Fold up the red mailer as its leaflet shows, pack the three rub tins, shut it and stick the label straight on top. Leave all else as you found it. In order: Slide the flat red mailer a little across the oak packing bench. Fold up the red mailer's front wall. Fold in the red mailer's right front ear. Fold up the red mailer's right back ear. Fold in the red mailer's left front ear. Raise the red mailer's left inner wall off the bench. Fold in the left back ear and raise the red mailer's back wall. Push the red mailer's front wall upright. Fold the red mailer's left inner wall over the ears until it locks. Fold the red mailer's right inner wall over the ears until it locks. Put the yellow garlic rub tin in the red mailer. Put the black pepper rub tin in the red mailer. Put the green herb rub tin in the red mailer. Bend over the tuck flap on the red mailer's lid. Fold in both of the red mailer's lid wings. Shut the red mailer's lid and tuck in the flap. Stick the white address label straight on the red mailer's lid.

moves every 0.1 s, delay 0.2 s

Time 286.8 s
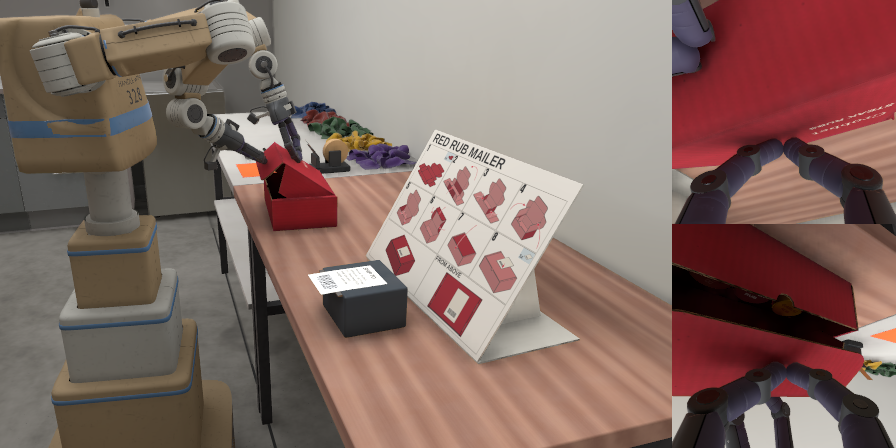C520 R454590600559558556432499573000t500495646i500509647e448514534 L475588609534594495516500599000t500508646i500492647e426506656

R505510502t500522487i500466477e504513478 L499502500t500477484i500533475
R505509502t500517491i500472484e503507484 L498502501t500484490i500524484
R506508502t500508495i500482490e502504488 L498503501t500491494i500515491
Rt500501499i500492496 Lt500498498i500506497
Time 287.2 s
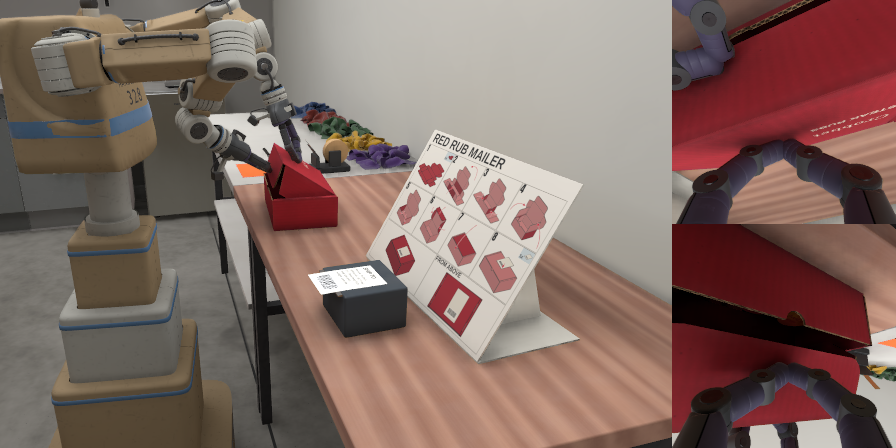C520 R457595600560558556432500573000t500498644i500508647e450520527 L475590609534594495516500599000t500505644i500495645e426507656

R500500501t500498500i500496498 Lt500503500i500498500
R499498501500500499500t500498500 Li500498501
Ri500496498
Lt500495497i500506497
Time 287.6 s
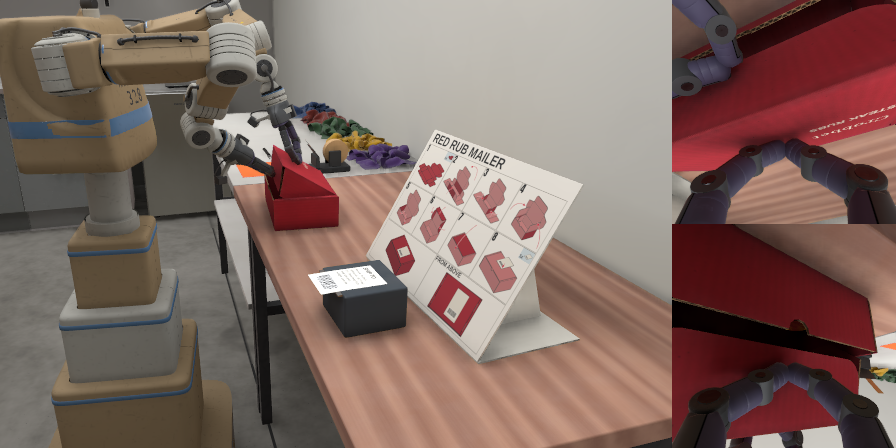C520 R458597600560557556431500573000t500496644i500509647e450521525 L475590609534594495516500599000t500509644i500494644e426507656

Rt500505497i500487494 Lt500483491i500522486
Rt500516490i500471482 Lt500474483i500534473
Rt500517489i500469480 Lt500481489i500526482
Rt500510493i500478487 L499499500t500489493i500518489
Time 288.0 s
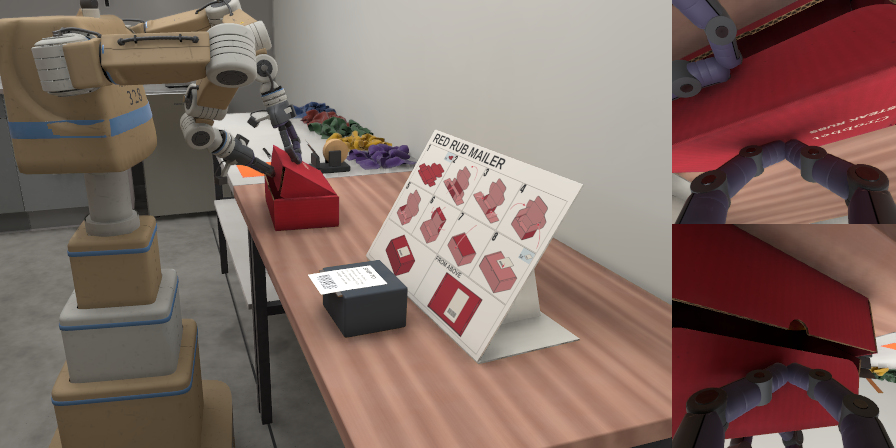C520 R459597600560557556432500573000t500497643i500507646e450521525 L475590609534594495516500599000t500506642i500496643e426507656

R499498501t500493503i500502502 Lt500495497i500509496
Rt500492503 Lt500502500i500499501
Rt500492503 Lt500504501i500494502
Li500494502
